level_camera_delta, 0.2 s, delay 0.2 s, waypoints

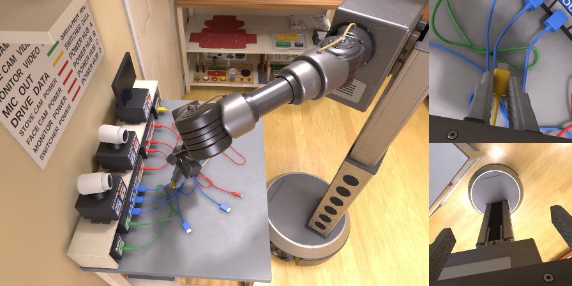R 343 412 1037, 0 100 0, 60 0 80, 110. L -145 855 519, -42 87 -27, -54 0 84, 17. Base. Camera 924, -1 78 63, 100 1 0

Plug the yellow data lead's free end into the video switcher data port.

R500499500 L441517528495554518483 B500500500
